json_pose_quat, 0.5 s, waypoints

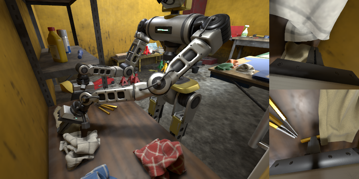R 514 -208 847, 15 0 -99, 99 2 15, 0. L 656 -23 851, 67 -23 -71, 74 11 66, 3. Base. Camera 590 516 1269, -46 -76 -46, -85 52 -2
{"right": {"position": [0.514, -0.208, 0.847], "rotation": [0.052, 0.698, 0.712, 0.051], "gripper": 0.000}, "left": {"position": [0.656, -0.023, 0.851], "rotation": [0.346, 0.646, 0.660, 0.163], "gripper": 0.003}, "base": [0.000, 0.000, 0.000]}

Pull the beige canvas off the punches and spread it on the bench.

{"right": {"position": [0.474, -0.218, 0.842], "rotation": [0.050, 0.699, 0.712, 0.048]}, "left": {"gripper": 0.001}}
